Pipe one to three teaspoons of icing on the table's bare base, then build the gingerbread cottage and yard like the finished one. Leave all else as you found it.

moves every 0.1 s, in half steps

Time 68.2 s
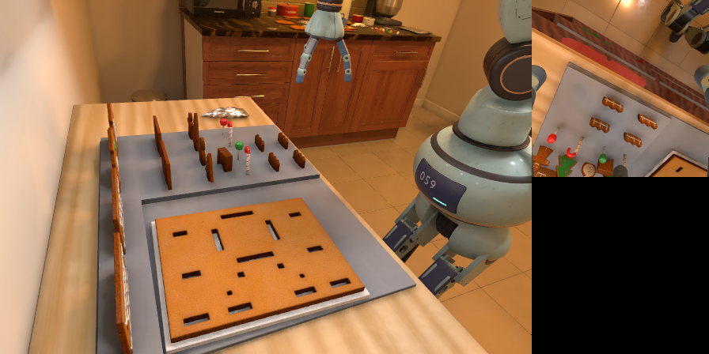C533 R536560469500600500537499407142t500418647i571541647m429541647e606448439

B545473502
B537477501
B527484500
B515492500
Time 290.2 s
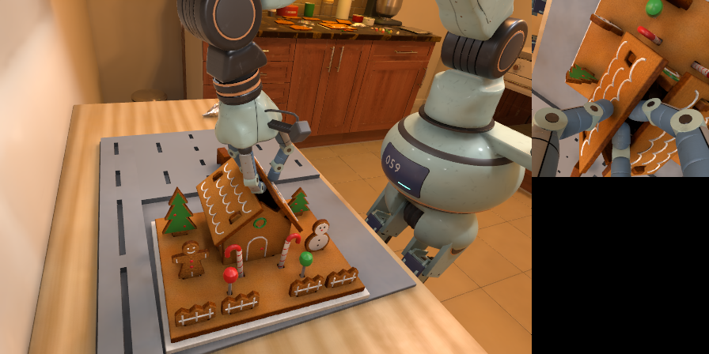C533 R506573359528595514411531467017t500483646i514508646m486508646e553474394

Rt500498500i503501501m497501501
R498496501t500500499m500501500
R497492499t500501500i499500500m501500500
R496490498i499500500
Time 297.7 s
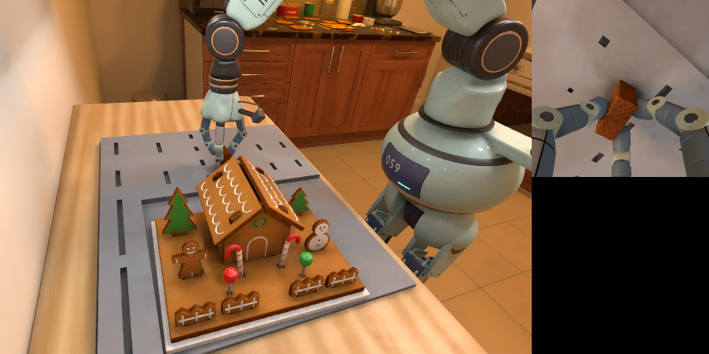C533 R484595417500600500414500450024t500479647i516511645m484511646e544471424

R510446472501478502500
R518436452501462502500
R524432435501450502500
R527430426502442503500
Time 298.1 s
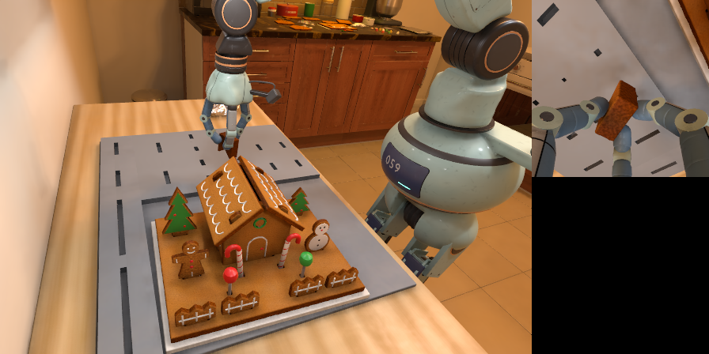C533 R488581405498600501433499425023t500479647i515511645m485511645e552462420

R528430420504438502500
R528434416503436501500
R529438411503434501500
R529446408503436501500i497494498m504495498
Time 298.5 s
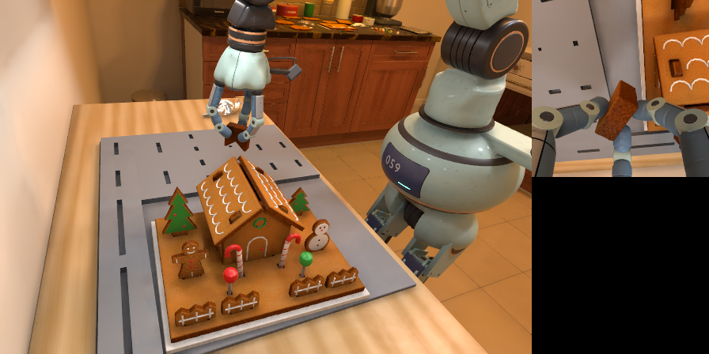C533 R494567386496600502477501403022t500479647i515511645m485511645e562455414

R530460402504438499500
R528472399504438499500
R525486401503442498500i496496497m504495497
R522498411499450496500
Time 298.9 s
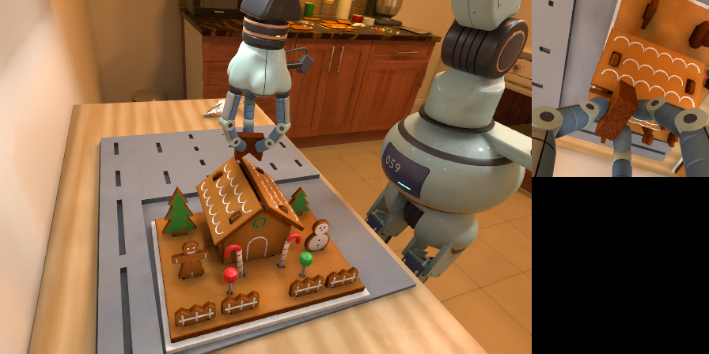C533 R500561367495600503517504402022t500479647i515511645m485511645e566454405

R514512435497464495500
R507520464496480493500
R504514485497492495500
hold
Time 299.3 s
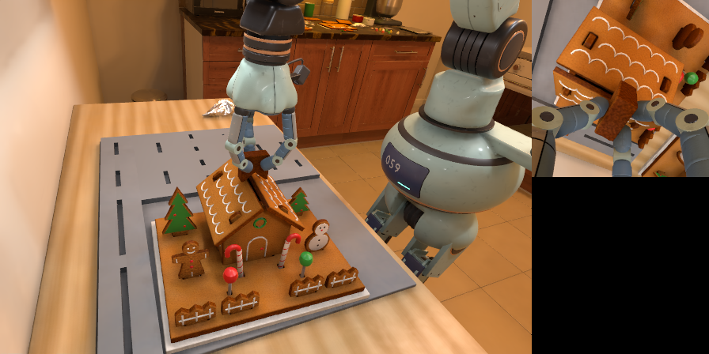C533 R502564357499600501535501406022t500479647i514511645m486511645e565458401

R500500500497500499500
hold
hold
R500500500501500502500
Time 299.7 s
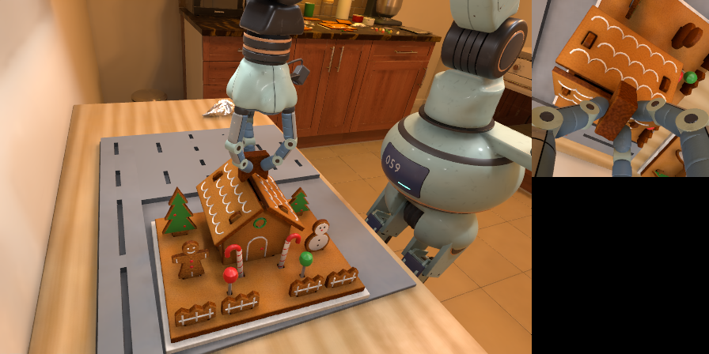C533 R502564357499600500535500406022t500479647i514511644m486511645e565458401

R498500501508500504500
R498502501513500505500
R498506501511500505500
R500510500
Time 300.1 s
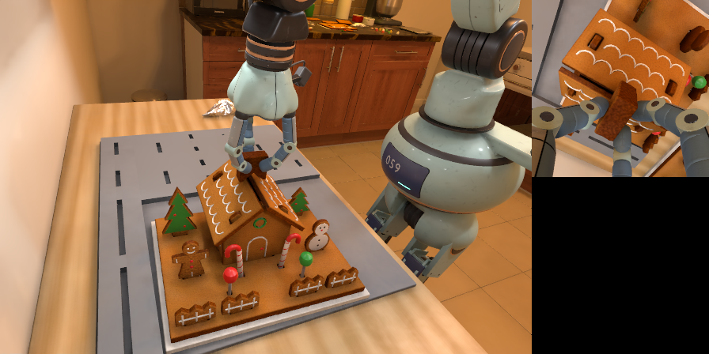C533 R502565358496600507535508407022t500479647i514511644m486511645e565458399

R500510500
R500510500
R500510500
R500510500
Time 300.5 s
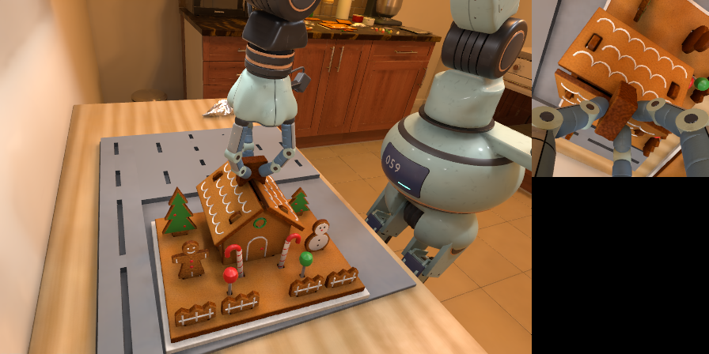C533 R502568358496600507535508407022t500479647i514511644m486511645e564459399

R500506500
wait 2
Rt500504498i499497499m502498499
Rt500501500i500499500m500500501
Rt500498500i502501500m498501500
Rt500496500i504502500m496502500
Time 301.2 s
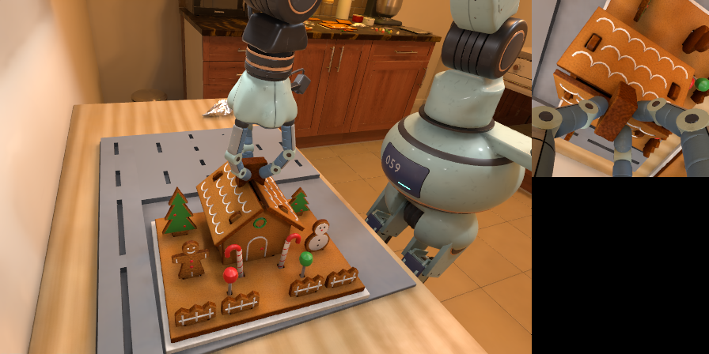C533 R502568358496600507535508407024t500477647i515512645m485512645e564459398

Rt500489499i511505500m489505500
Rt500478499i523511501m477511501
Rt500482500i519509502m481509502
Rt500489500m487506501
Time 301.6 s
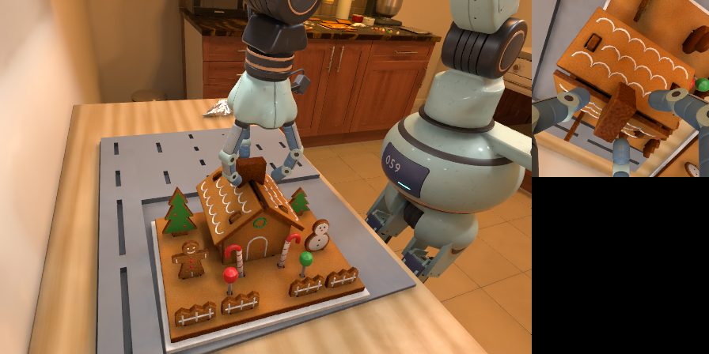C533 R502568358496600507535508407065t500458647i534521646m466521646e564460398

Ri505502501
hold
Rm499500500
hold
R503488501
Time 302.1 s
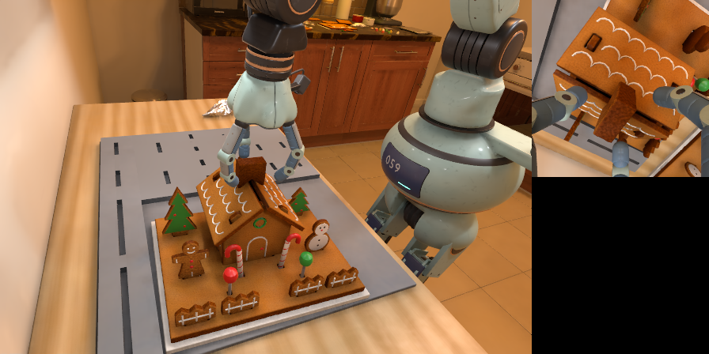C533 R502568358496600507535508407070t500457647i537522647m463521647e564460398

R509470503
R527460511
R556460522
R580466533
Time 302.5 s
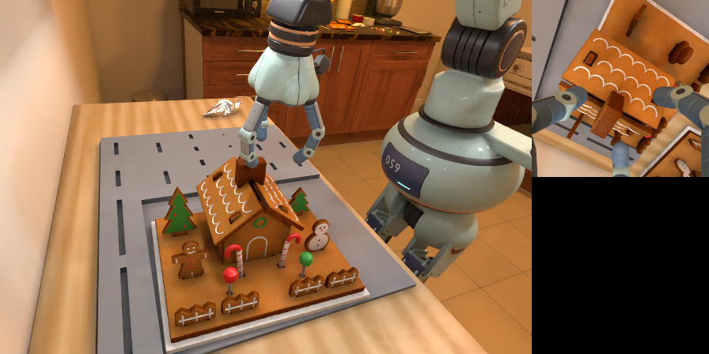C533 R511560361495600506535508407070t500457647i537522647m463521647e570453402

R592474537
R596482539
R595488537
R579498531
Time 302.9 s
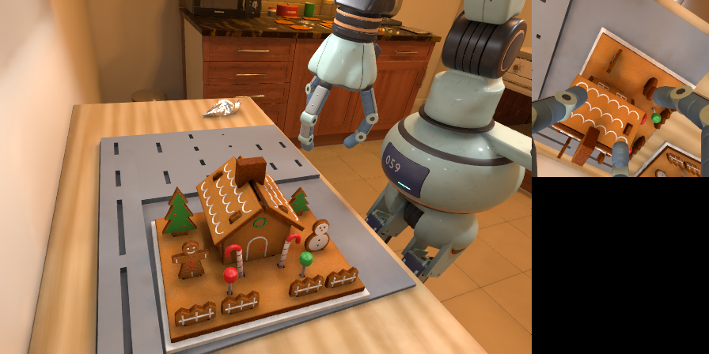C533 R531556370495600506535508407070t500457647i537522647m463521647e585442411

R553510522
R529514511
hold
hold
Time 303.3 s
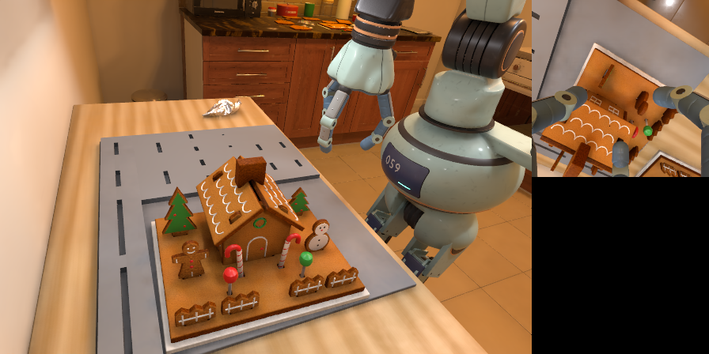C533 R537558372495600507535508407070t500457647i537522647m463521647e589440414

hold
hold
hold
hold
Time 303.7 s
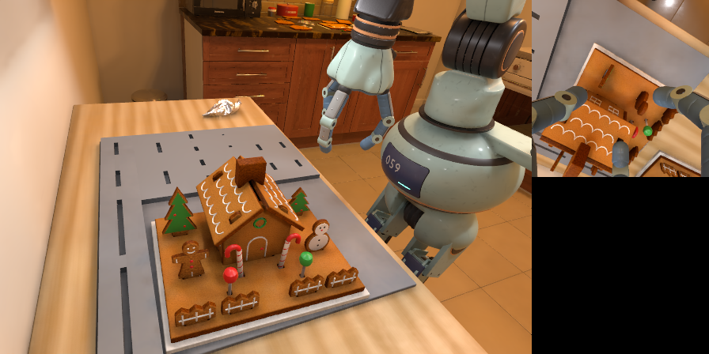C533 R537558372496600507535508407070t500457647i537522647m463521647e589440414

hold
hold
hold
hold
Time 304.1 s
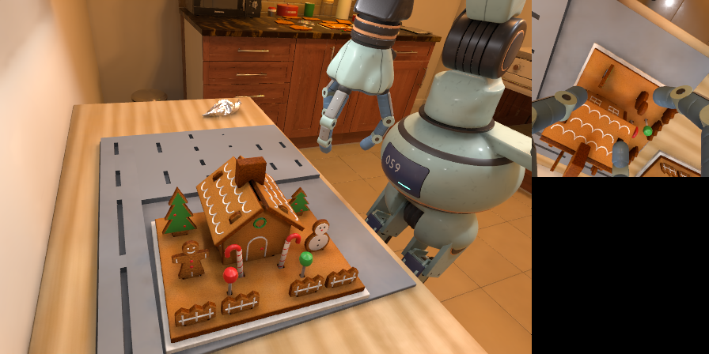C533 R537558372496600507535508407070t500457647i537522647m463521647e589440414

done
